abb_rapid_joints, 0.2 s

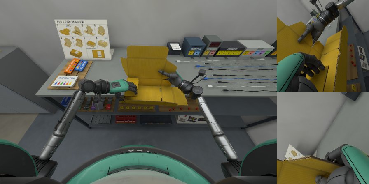R joints 2 24 -5 101 97 -31 34, 528 -133 993, 26 96 14, 94 -22 -25, 0, tips 16 41 124, 22 53 121, 1 57 127, -14 62 124, -27 67 110. L joints 5 25 -15 123 59 -70 -39, 393 55 929, 15 -27 -95, -36 88 -31, 71, tips 15 -4 124, 21 -90 125, 4 -90 125, -13 -90 121, -27 -90 109. Torso joints 313. Base. Head 0 50. Camera 100 0 1360, 60 0 -80, 0 -100 0
T_ROB_R: MoveAbsJ [2.3,23.7,-5.5,101.1,97.2,-31.3,34.0], vmax, fine, tool0;
T_ROB_R: g_MoveTo 0.0;
T_ROB_R: Set_thumb [16.4,41.1,123.6];
T_ROB_R: Set_index [22.1,53.2,120.7];
T_ROB_R: Set_middle [0.8,57.4,126.9];
T_ROB_R: Set_ring [-13.9,61.6,123.5];
T_ROB_R: Set_little [-27.2,67.1,110.0];
T_ROB_L: MoveAbsJ [4.7,24.6,-14.6,123.0,59.2,-70.3,-39.0], vmax, fine, tool0;
T_ROB_L: g_MoveTo 71.0;
T_ROB_L: Set_thumb [14.9,-3.9,124.4];
T_ROB_L: Set_index [21.3,-89.6,125.2];
T_ROB_L: Set_middle [3.7,-90.4,125.2];
T_ROB_L: Set_ring [-12.8,-89.8,121.5];
T_ROB_L: Set_little [-27.0,-90.5,108.7];
Set_torso [312.9];
Set_base [0.0,0.0,0.0];
Set_head [-0.1,50.1];

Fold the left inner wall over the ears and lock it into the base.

T_ROB_R: MoveAbsJ [2.2,23.9,-6.2,100.5,96.5,-31.4,35.1], vmax, fine, tool0;
T_ROB_R: Set_thumb [16.8,60.9,114.9];
T_ROB_R: Set_index [20.2,40.8,114.0];
T_ROB_R: Set_middle [2.1,50.7,123.9];
T_ROB_R: Set_ring [-12.9,56.3,122.1];
T_ROB_R: Set_little [-28.3,63.2,109.2];
T_ROB_L: MoveAbsJ [13.7,25.3,-17.1,114.3,68.6,-77.9,-46.3], vmax, fine, tool0;
T_ROB_L: g_MoveTo 69.1;
T_ROB_L: Set_thumb [14.8,-4.7,124.4];
T_ROB_L: Set_index [21.2,-88.7,126.1];
T_ROB_L: Set_middle [4.4,-88.5,126.0];
T_ROB_L: Set_ring [-12.8,-89.6,121.5];
T_ROB_L: Set_little [-27.4,-92.4,108.5];
Set_head [0.0,50.0];
